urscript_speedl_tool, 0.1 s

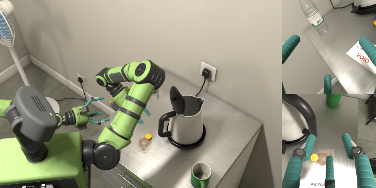R -46 1150 842, 63 61 -48, -14 -52 -84, 52. L -219 1227 952, 89 21 41, 42 0 -91, 102. Camera 1340, -3 76 65, 100 4 0

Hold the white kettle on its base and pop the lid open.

speedl(in_tool([0.037, -0.101, 0.055, -0.43, 0.11, -0.69]), a=5) # right
rq_move(125) # right
speedl(in_tool([0.000, 0.000, 0.000, 0.00, 0.00, 0.00]), a=5) # left
rq_move(0) # left
